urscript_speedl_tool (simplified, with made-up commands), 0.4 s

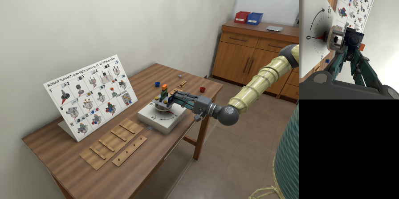R 148 500 693, -82 0 58, 0 -100 0, 21. Base. Camera 648, 0 59 81, 100 0 0

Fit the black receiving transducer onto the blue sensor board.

speedl(in_tool([0.001, 0.000, 0.001, 0.00, 0.00, 0.00]), a=5)
rq_move(175)
set_base([0.000, 0.000, 0.000])
